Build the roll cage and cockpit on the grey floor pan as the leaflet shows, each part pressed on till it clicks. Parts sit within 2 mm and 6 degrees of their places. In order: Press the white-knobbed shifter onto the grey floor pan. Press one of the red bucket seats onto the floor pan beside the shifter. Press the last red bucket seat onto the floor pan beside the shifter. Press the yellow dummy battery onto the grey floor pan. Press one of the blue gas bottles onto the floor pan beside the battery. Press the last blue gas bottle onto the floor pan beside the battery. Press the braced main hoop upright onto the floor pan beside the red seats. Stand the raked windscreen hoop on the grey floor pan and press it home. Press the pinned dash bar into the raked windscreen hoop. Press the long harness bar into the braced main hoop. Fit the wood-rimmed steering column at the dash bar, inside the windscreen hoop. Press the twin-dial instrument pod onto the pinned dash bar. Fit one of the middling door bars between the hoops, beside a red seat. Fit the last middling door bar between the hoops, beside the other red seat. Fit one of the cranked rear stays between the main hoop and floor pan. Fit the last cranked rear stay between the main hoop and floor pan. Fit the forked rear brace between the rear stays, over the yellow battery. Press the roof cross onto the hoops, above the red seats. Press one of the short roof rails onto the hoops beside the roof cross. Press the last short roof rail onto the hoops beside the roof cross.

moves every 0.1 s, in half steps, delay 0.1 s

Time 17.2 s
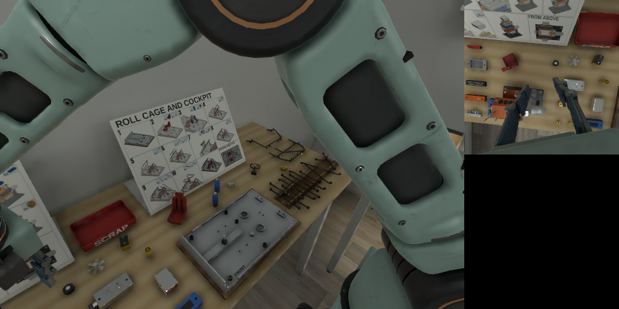C536 R412613295481598509540499592057e500503293

R414512450501484508500
R424524458502484507500
R451534474501490506500
R476536489499494504500
R493522499
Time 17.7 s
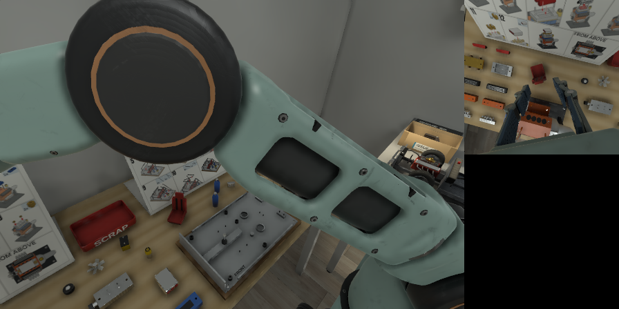C536 R393619285476597507528500596057e490516290

hold
hold
hold
hold
hold
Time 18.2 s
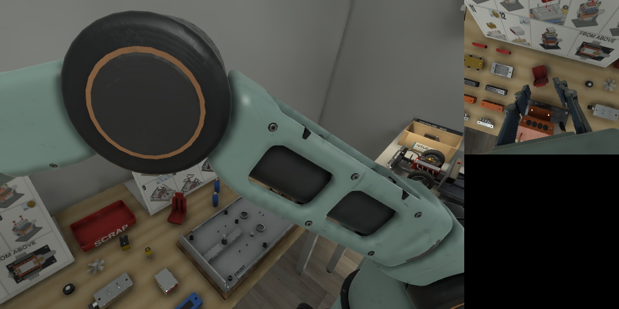C536 R393621285475597507527500596057e490516290

R494524498
R488550496502500501500
R483576499
R479580504
R483568505
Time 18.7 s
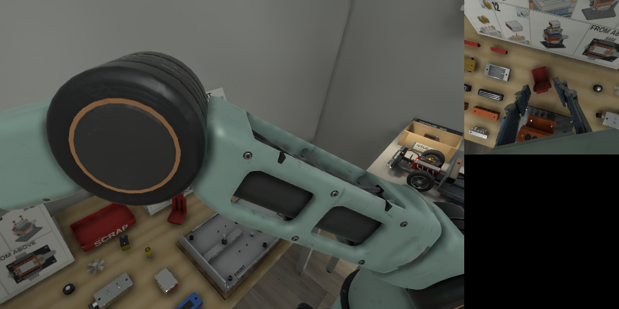C536 R390635285475597508527499596057e484526289

R488544503
R494520501
hold
hold
hold
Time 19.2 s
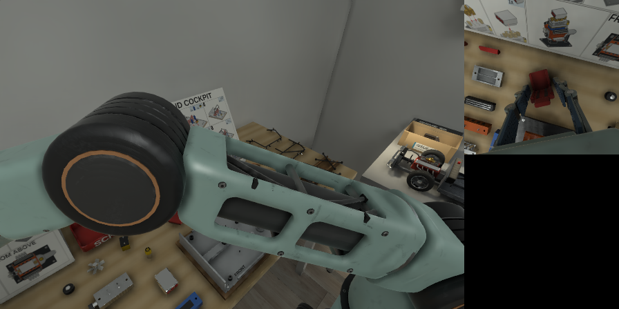C536 R388641285475597508527500596057e482531289

R500500500500500500460
R500500500500500500460
R500500500500500500460
R500500500500500500460
R500500500500500500490
